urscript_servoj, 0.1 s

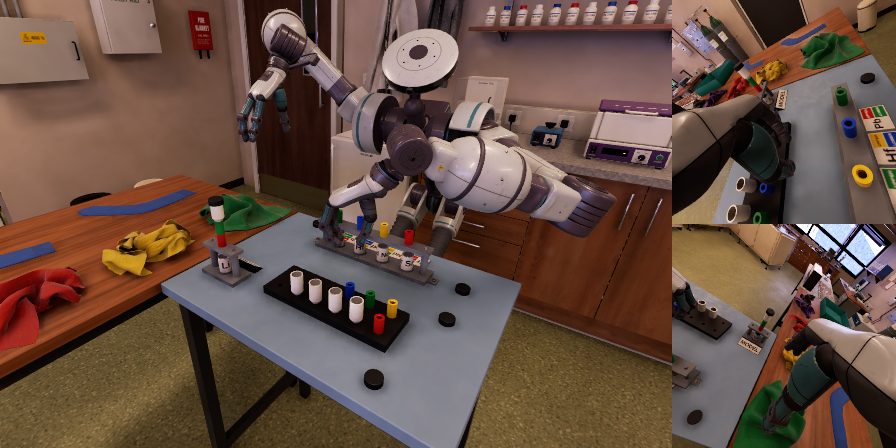R joints 20 134 37 119 102 -57 58, 658 -218 1151, 0 0 -100, 100 0 0, 119, tips 21 -14 152, 30 130 154, 6 130 155. L joints 116 48 -64 101 95 -74 -13, 764 135 968, -1 0 -100, -45 90 0, 32, tips 21 -32 153, 34 -84 155, 9 -84 155. Torso joints 284. Camera 1387 544 1374, -73 -52 -45, -59 81 1
servoj([0.3552, 2.3428, 0.6380, 2.0847, 1.7881, -1.0020, 1.0113]) # right
rq_move(0) # right
set_thumb([0.021, -0.014, 0.152]) # right
set_index([0.030, 0.130, 0.154]) # right
set_middle([0.006, 0.130, 0.155]) # right
servoj([2.0215, 0.8402, -1.1158, 1.7543, 1.6606, -1.2831, -0.2261]) # left
rq_move(187) # left
set_thumb([0.021, -0.032, 0.153]) # left
set_index([0.034, -0.084, 0.155]) # left
set_middle([0.009, -0.084, 0.155]) # left
set_torso([0.284])

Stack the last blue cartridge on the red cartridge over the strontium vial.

servoj([0.3549, 2.3428, 0.6385, 2.0837, 1.7893, -1.0023, 1.0102]) # right
servoj([1.9892, 0.8133, -1.1007, 1.6139, 1.7146, -1.3081, -0.4469]) # left
